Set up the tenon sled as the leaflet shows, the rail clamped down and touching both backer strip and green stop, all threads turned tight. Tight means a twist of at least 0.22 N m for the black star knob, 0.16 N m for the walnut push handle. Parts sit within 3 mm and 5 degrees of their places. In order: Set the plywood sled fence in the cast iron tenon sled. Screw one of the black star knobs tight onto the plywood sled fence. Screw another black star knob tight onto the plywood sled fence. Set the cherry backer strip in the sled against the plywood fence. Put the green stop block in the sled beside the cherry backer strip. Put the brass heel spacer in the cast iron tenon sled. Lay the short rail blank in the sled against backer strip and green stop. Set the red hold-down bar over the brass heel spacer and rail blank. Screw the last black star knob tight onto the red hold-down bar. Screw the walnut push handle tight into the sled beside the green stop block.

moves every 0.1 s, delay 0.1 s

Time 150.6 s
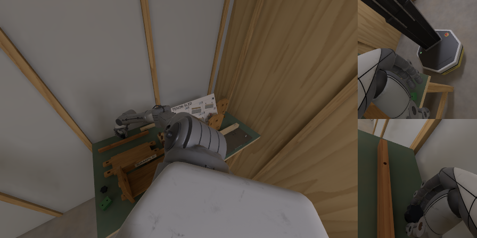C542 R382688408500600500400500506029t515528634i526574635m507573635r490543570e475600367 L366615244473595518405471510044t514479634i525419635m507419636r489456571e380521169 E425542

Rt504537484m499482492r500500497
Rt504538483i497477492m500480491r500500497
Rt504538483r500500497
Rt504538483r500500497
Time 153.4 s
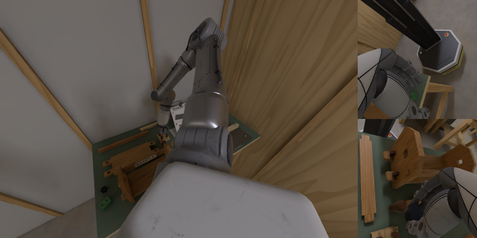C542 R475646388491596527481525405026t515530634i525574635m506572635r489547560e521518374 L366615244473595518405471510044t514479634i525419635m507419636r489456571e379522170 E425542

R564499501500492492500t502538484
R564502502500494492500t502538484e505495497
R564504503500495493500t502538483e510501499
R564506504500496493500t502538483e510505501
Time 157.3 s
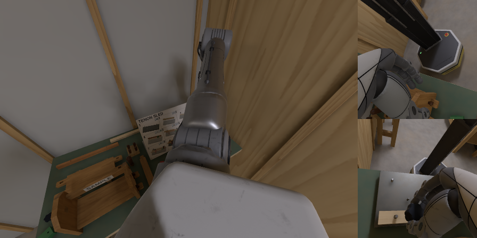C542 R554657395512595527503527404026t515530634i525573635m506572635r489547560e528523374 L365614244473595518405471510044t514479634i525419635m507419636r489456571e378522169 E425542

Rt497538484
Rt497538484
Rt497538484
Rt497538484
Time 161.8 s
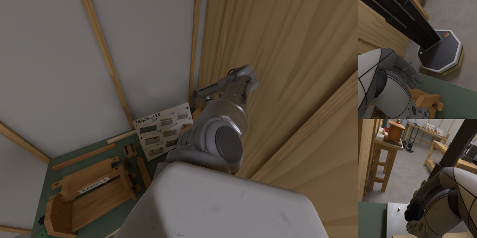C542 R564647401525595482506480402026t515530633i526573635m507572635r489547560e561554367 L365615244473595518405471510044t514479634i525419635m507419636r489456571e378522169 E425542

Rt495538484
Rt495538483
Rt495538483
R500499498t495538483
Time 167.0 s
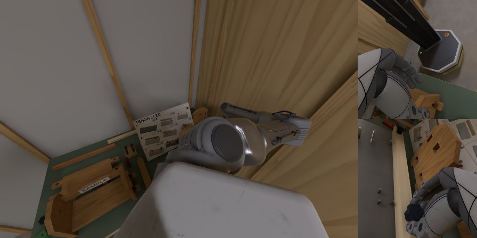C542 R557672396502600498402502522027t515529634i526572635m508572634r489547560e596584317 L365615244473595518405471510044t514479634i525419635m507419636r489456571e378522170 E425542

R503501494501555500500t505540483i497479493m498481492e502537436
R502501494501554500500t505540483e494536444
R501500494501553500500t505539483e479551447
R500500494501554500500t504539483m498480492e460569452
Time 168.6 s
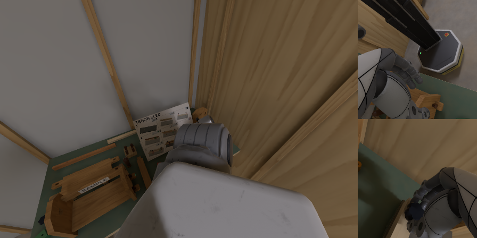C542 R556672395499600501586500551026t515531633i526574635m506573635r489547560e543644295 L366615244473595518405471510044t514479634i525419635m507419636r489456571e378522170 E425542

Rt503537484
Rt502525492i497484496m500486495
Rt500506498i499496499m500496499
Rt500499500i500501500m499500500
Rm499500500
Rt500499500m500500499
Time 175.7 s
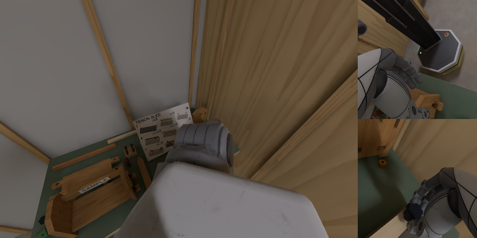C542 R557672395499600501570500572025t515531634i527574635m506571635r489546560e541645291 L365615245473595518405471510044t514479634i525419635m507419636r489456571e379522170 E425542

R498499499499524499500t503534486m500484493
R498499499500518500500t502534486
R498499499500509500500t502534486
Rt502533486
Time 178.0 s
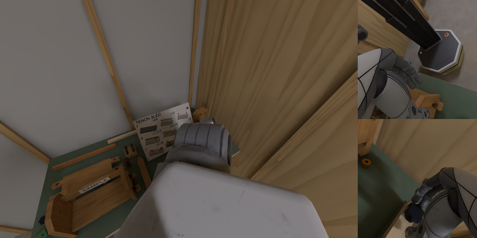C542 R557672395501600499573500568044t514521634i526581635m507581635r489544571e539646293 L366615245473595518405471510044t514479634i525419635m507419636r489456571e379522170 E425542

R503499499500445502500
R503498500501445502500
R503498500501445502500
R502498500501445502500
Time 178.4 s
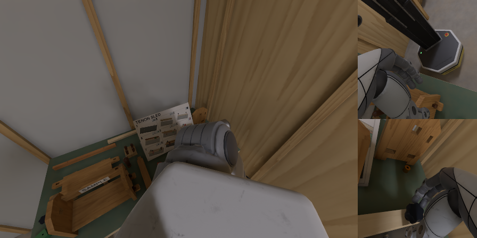C542 R557672395502600499496501600044t514521634i526581635m507581635r489544571e573626285 L365615245473595518405471510044t514479634i525419635m507419636r489456571e378522170 E425542

R502498500500445502500e560434527
R502498500500446502500e537450537
R501498501499446503500e518467545
R499497501499445503500
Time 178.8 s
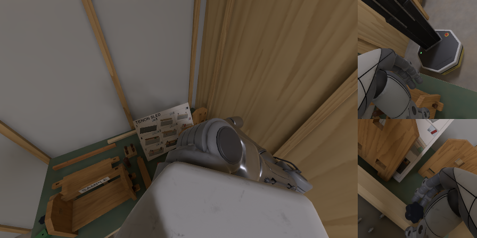C542 R557673396502600500425502566044t514521634i526581635m507581635r489544571e590606299 L365615245473595518405471510044t514479634i525419635m507419636r489456571e378522171 E425542

R499497501500445502500
R499497501500445501500
R499497500499445501500
R499497500499445500500
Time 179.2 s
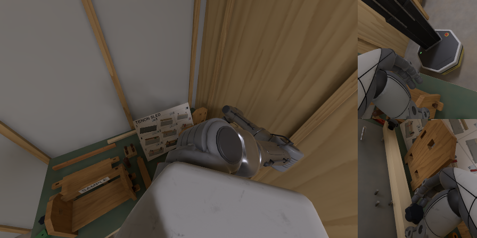C542 R557672396501600501400501502044t514521634i526581635m507581635r489544571e589599315 L365615245473595518405471510044t514479634i525419635m507419636r489456571e378522170 E425542

R499498500499445500500
R499498499499445500500e479485547
R499498499499445499500
R500498498499448499500
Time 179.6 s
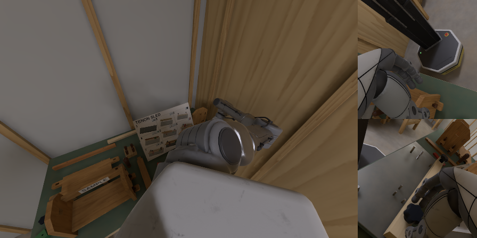C542 R556672396499600501437500423044t514521634i526581635m507581635r489544571e580592339 L365615244473595518405471510044t514479634i525419635m507419636r489456571e378522170 E425542

R500498498499457499500
R500498498499467499500e491490517
R500498499500476499500e495486514
R501499499500483499500t500502500i500498500m500498500
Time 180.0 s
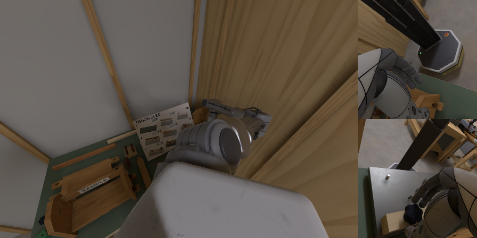C542 R556672395499600500485500401044t514521634i526581635m507581635r489544571e577589345 L365615244473595518405471510044t514479634i525419635m507419636r489456571e379522169 E425542

R501499499t501505500i500494500m500494500
R500499499500497500500t501508500i500491500m500491500
Rt502510500i500489500m500489500
R501499498500500500500t500505499i499498499m500498499
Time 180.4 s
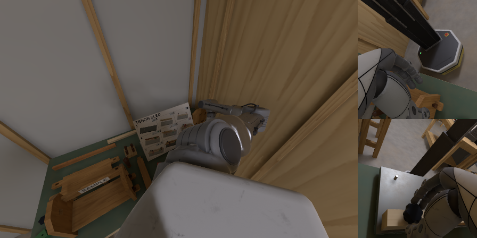C542 R556672396500600500501500400034t514525634i526575635m507576635r489544571e577586347 L365615244473595518405471510044t514479634i525419635m507419636r489456571e378522170 E425542

Rt501517495i498492497m500494497r500500498
Rt503532488i497485495m500488494r500500497
Rt502528490i498487496m500489495r500500497
Rt502528490i498485496r500500497
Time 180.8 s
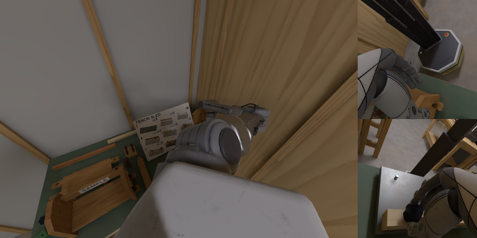C542 R556672395500600500501500400027t515529633i525574635m507571634r489544569e577586347 L365615244473595518405471510044t514479634i525419635m507419636r489456571e378522169 E425542

R501498498t503531488i498483495m499488495r500500497
Rt503535485i498481494m499486494r500500497
Rt503536485r500501497
Rt503535485r500501497
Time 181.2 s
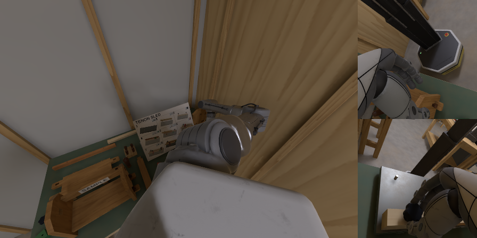C542 R556672395500600500501500400026t515530633i526573635m506570634r489544565e577586347 L365615244473595518405471510044t514479634i525419635m507419636r489456571e378522169 E425542

R501498498500504500500t503535485r500501497
R501498498500515500500t503535485r500501497
R502498498500528500500t503535485i497480494
R502498499500542500500t503535485r500501499
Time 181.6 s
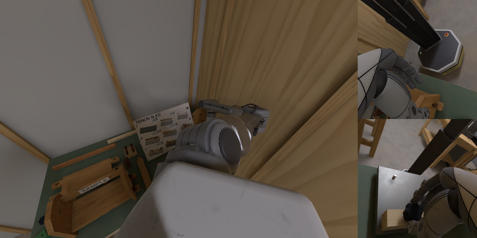C542 R556672395500600500487500401025t515530633i527573635m506570634r489545561e578588345 L366615244473595518405471510044t514479634i525419635m507419636r489456571e379522169 E425542

R502498499501551500500t503535485m500488495r500501499
R503499498501554500500t503535485
R503499498500555501500t503535485
R503499497500555501500t503535485
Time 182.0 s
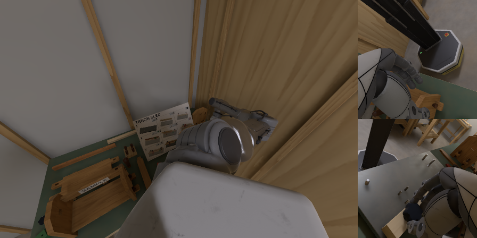C542 R556672396501600500431501428025t515530633i527573635m506570634r489546560e582591337 L365615244473595518405471510044t514479634i525419635m507419636r489456571e378522169 E425542

R503499497501555500500t503535485e523506452
R502499496501555500500t503535485e519512446
R502499496501555501500t503535485i496480493e510525439
R502499496501555501500t503535484e498538436
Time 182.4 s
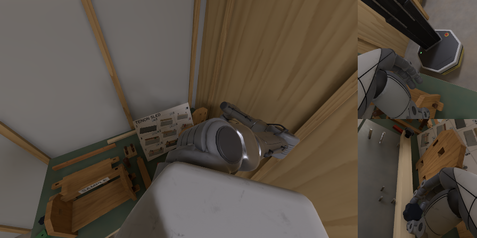C542 R557672396501600499400501509025t515530633i527573635m506570634r489546560e591598312 L365615244473595518405471510044t514479634i525419635m507419636r489456571e378522169 E425542

R502499495501556500500t503535485e490538439
R501499495501555500500t502535485e483538445
R500499496501555500500t502534485e472543453
R499499496501555500500t502534485e460549463
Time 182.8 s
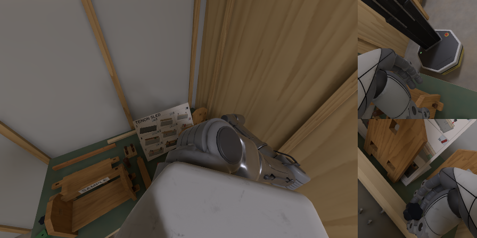C542 R558672396500600499438501578025t515531633i526574635m506571634r489546560e584614290 L365615244473595518405471510044t514479634i525419635m507419636r489456571e378522170 E425542

R499499496501555499500t502534485e445555474
R498499496501555499500t502534485
R498499497501555499500t502534486
R498499497500555499500t502534486
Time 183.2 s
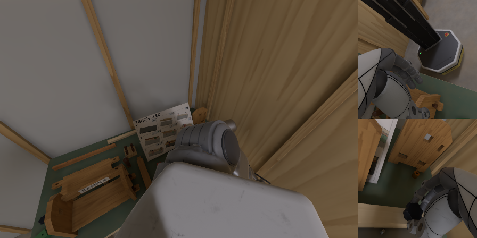C542 R558672395499600500513500599025t515531633i526575635m506571634r489546560e559636284 L365615245473595518405471510044t514479634i525419635m507419636r489456571e378522170 E425542

R498499498500553499500t501534486
R498499498499544499500t501534485
R498498498499533499500t501534485
R499498499499524499500t501533486i497478493
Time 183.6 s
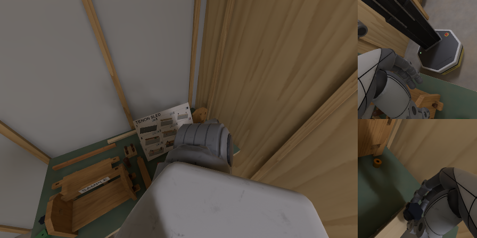C542 R557672394499600500574500568025t515531633i526575635m506571634r489546560e538646293 L366615245473595518405471510044t514479634i525419635m507419636r489456571e379522170 E425542

R499498499500517499500t501533486
R499498499500509499500t501534486
Rt501534486
Rt501534486
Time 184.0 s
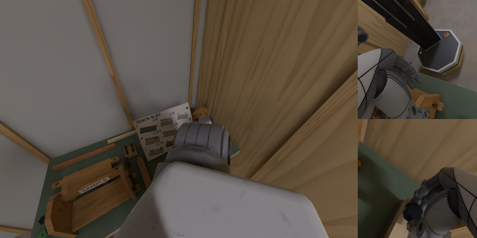C542 R557672394500600500586499551025t515531633i527574635m506571634r489546560e533647296 L366615245473595518405471510044t514479634i525419635m507419636r489456571e379522170 E425542

Rt501533486
Rt500523492i497486496m500492497
Rt500506499i499497500m500498500
Rt500499500i500501500m500501500
hold
R500499499i500500499m500500499
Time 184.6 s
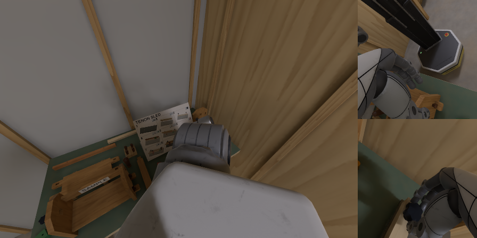C542 R557672394501600500586499551029t515529633i527577636m506573634r489546560e533647297 L366615245473595518405471510044t514479634i525419635m507419636r489456571e379522170 E425542

Rt500499500i500500499m500500499
Rt499497500i500503500m500503500
Rt498491500i500507500m501508500r500498504
Ri499507500m501510501r500499505
Rt499495500i499503500m501507501r500499507
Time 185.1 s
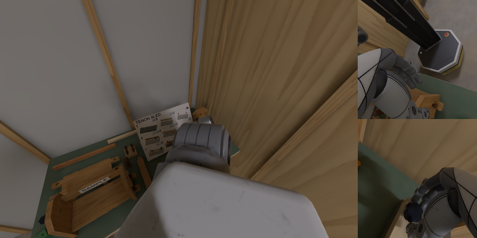C542 R557672395500600500586500551040t514524633i527582635m506578634r489545562e533647297 L366615245473595518405471510044t514479634i525419635m507419636r489456571e379522170 E425542

R501499498500497500500t500499501i499499501m500501501r500499506
R502499499500486500500i500497501r500499505
R502499499500472501500i500497500r500499504
R503499499500458501500m500499500e547484472
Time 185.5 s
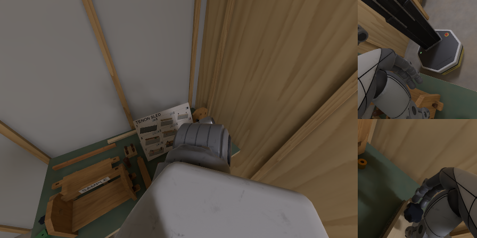C542 R557672395500600499574500568044t514521634i526581636m507581635r489544570e539646292 L366615245473595518405471510044t514479634i525419635m507419636r489456571e379522170 E425542

R504498499501449501500
R503498499501446501500
R502498500501445501500
R502499500500445502500
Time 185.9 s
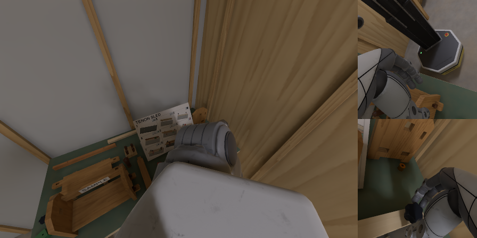C542 R557672395502600500505500600043t514521634i526580635m507581635r489544571e565632284 L366615245473595518405471510044t514479634i525419635m507419636r489456571e378522171 E425542

R502499500500446502500
R502498501500446502500e559435527
R503498500500445502500e537451537
R501498501500445503500e519467545
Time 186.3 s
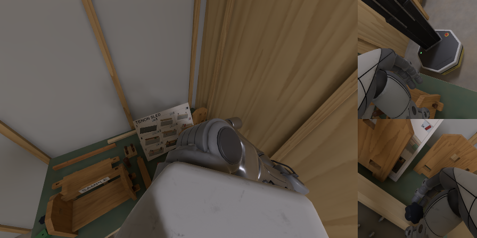C542 R558673396502600499432502573043t514521634i526580635m507581635r489544571e588609294 L365615245473595518405471510044t514479634i525419635m507419636r489456571e378522170 E425542

R499497501500445503500
R499496501499446502500e499479556
R499497501499445501500
R498498501499445501500
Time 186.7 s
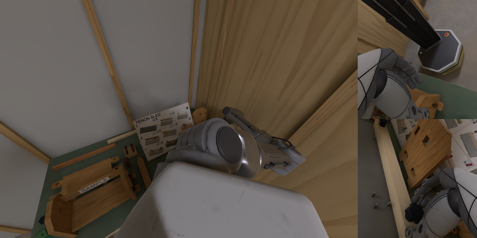C542 R557673396500600501400500502043t514521634i526580635m507581635r489544571e589600315 L365615245473595518405471510044t514479634i525419635m507419636r489456571e378522170 E425542

R498498500499445500500
R499497499499445500500
R499497499499445499500e480482548
R499498499499445499500
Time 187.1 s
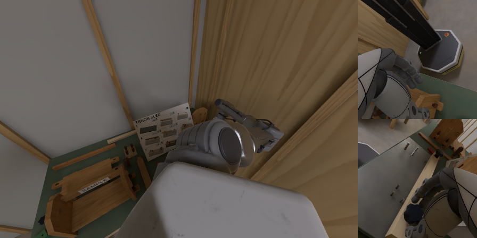C542 R556673396500600501429500429043t514521634i526580635m507581635r489544571e582594335 L365615244473595518405471510044t514479634i525419635m507419636r489456571e378522170 E425542

R500498499499448499500
R500498498499457499500
R500498498499467499500e492490516
R500499498500476500500e495489514
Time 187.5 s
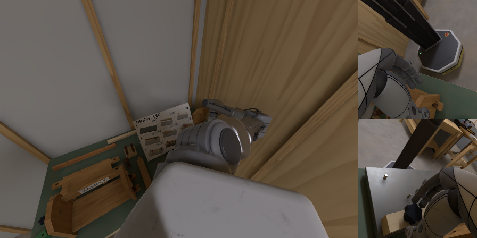C542 R556672395500600500486500401043t514521634i526580635m507581635r489544571e577589345 L365615244473595518405471510044t514479634i525419635m507419636r489456571e379522169 E425542

R501499499500483500500t500503500i500498500m500498500
Rt501506500i500494500m500494500
Rt501509500i500491500m500491500
R500499498500500500500t502510500i500490500m500489500
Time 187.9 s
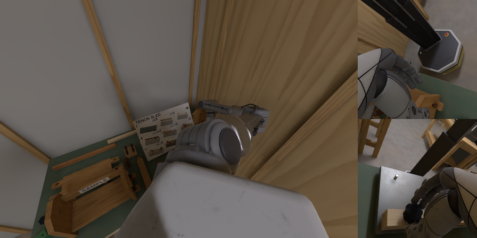C542 R556672396500600500501500400033t515526634i526575635m507575635r489544571e577587347 L365615244473595518405471510044t514479634i525419635m507419636r489456571e378522170 E425542

Rt500506498i499497499m500498499
Rt502521493i498491497m500494496r500500498
R501499499t504535485i497484494m499488493r500500497
Rt503530489i498486496m499490496r500500497
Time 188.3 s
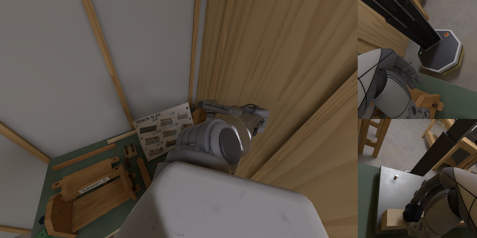C542 R556672395500600500501500400026t515530633i526574635m507571633r489544569e576587346 L365615244473595518405471510044t514479634i525419635m507419636r489456571e378522169 E425542

Rt503531488i498484495m500489496r500500497
Rt503534486i498481494m500488496r500500497
Rt504537484i497480493m500487495r500500497
Rt504537484r500501497
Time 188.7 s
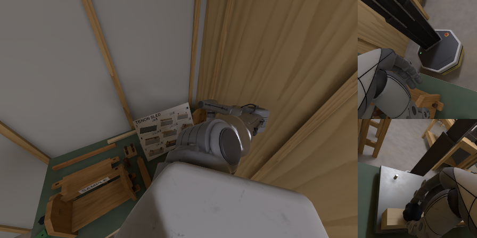C542 R556672395500600500501500400025t515530633i526574635m506570634r489544566e577587346 L365615244473595518405471510044t514479634i525419635m507419636r489456571e378522169 E425542

Rt503537484r500501497
R501498498500503500500t503537484r500501497
R501498498500515500500t503537484r500501497
R501498499500528500500t503537484
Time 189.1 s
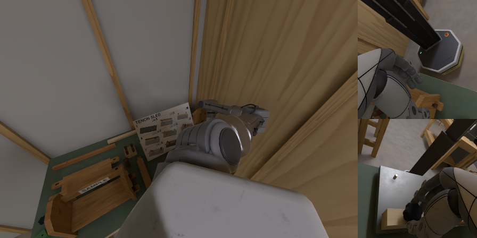C542 R556672395500600500497500400025t515530634i525574635m506570634r489545562e577587346 L365615244473595518405471510044t514479634i525419635m507419636r489456571e378522169 E425542

R502498499500542500500t503537484m500488495r500501498
R502498499500551500500t503537484r500501499
R503498498500554500500t503537484
R503498498501555500500t503537484e521507465
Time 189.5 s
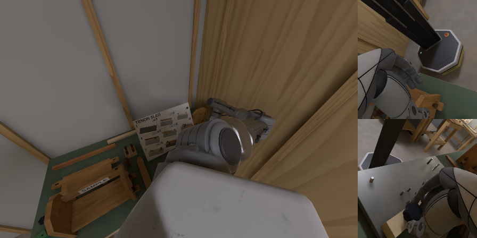C542 R556672396500600500431500428025t515530634i525574635m506570634r489546560e581591337 L365615244473595518405471510044t514479634i525419635m507419636r489456571e378522169 E425542

R503498498501555500500t503537484
R503499497501556501500t503537484
R503499497501555501500t502537484e518515446
R502499496500555501500t502537484e510524441
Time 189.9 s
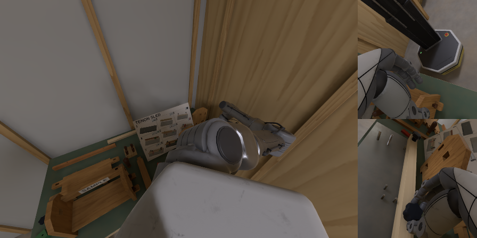C542 R557673396501600500400501500025t515530634i525574635m506570634r489546560e590595318 L365615244473595518405471510044t514479634i525419635m507419636r489456571e378522169 E425542

R502499496501555501500t502537484e498536437
R502499496501556500500t502537484e490538439
R501499495501555500500t502536484i498479493e483538446
R500499495501555500500t502536484e472544453
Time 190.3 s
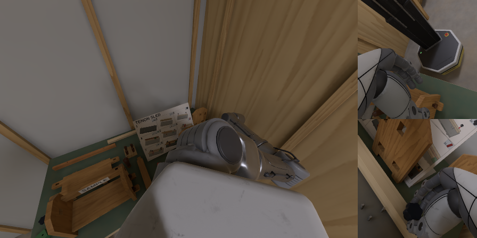C542 R558673396500600499431501572025t515531633i525575635m506570634r489546560e587610294 L365615244473595518405471510044t514479634i525419635m507419636r489456571e378522170 E425542

R500499496501555500500t502536484e459550463
R499498496501555500500t501535484
R498498496501555499500t501535484
R498499497501555499500t501535485
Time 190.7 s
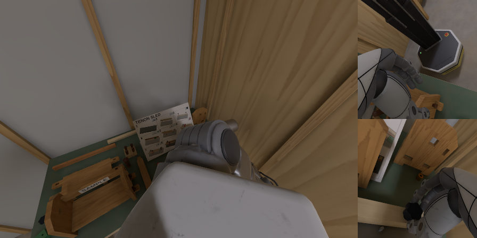C542 R558672395499600500503500600025t515531633i526575635m507570634r489546560e566631283 L365615245473595518405471510044t514479634i525419635m507419636r489456571e378522170 E425542

R498499497500556499500t501535485
R497498497500553499500t501535484
R498498498500543499500t501535485
R498498498499533499500t501535485
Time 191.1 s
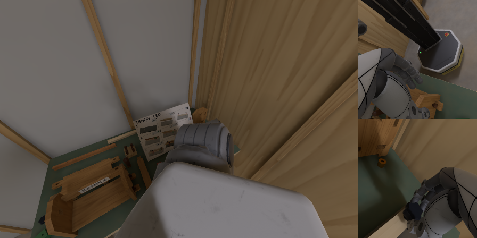C542 R558673394499600501569500572025t515531633i526574635m507570634r489546560e541645290 L366615245473595518405471510044t514479634i525419635m507419636r489456571e379522170 E425542

R499498498499525499500t501535485
R499498499500517499500t501535485
R499498499500509500500t501535485
Rt501535485
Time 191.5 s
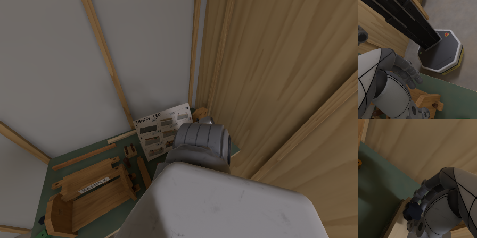C542 R557673394500600500586500551025t516531633i527575635m507571634r489546560e533647296 L366615245473595518405471510044t514479634i525419635m507419636r489456571e379522170 E425542

Rt501535485
Rt501535485
Rt500524492i498485496m500492497
R500498499500500500500t500506498i499497499m500498499
Rt500499500i500501500m500501500
hold
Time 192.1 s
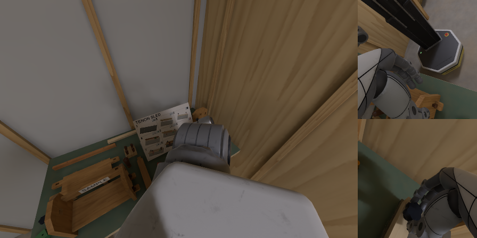C542 R557672394500600500586500551028t515530633i527576635m507572634r489546560e533647296 L366615245473595518405471510044t514479634i525419635m507419636r489456571e379522170 E425542

hold
Rt500499500i500501500m500501500
R500499499t500497500i500503500m500503500
Rt498490500i499507500m500508500r500498504
Rt499492500m500510501r500499506
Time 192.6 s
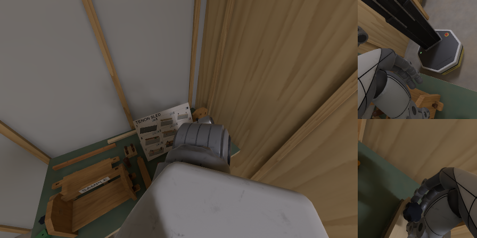C542 R557672394500600500586500551036t515526633i527580635m507576634r489546561e533647297 L366615245473595518405471510044t514479634i525419635m507419636r489456571e379522170 E425542

Ri499503500m500506501r500499506
R501499499500496500500i500499500m500501501r500499506
R502499499500485500500i500498500r500499505
R502499499500472500500t500500501i500497500r500499504
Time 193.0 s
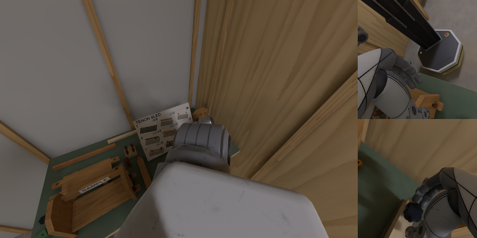C542 R557672394500600500581500559045t514521633i526582635m507581635r489544569e535647295 L366615245473595518405471510044t514479634i525419635m507419636r489456571e379522170 E425542

R503499499500459500500
R503498499500449501500
R503498499501445502500e569465476
R503498500501445502500
